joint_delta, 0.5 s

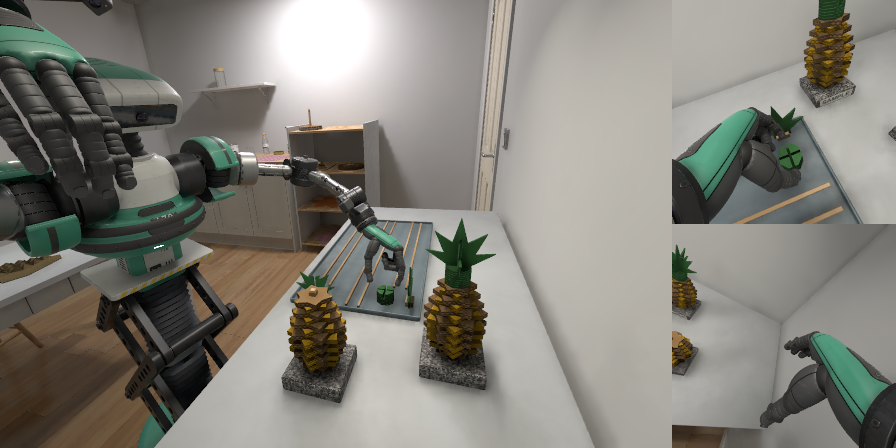R joints 119 48 -69 84 -101 99 -147, 548 -248 429, 0 0 -100, 100 0 0, 96, tips 15 -12 123, 21 106 124, 4 106 125, -13 107 122, -28 104 102. L joints 71 66 -72 101 61 -47 64, 588 256 65, 9 -39 -91, -97 -25 1, 35, tips 15 -12 124, 15 -81 125, 6 -44 74, -10 -40 66, -22 -39 60. Torso joints 253. Base. Camera 887 -351 468, -54 76 -35, 83 56 -7

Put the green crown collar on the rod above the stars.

Rt500500500 L471483492475467532515493t500495500i500505500m500500500r499500500l500500499 B500500500
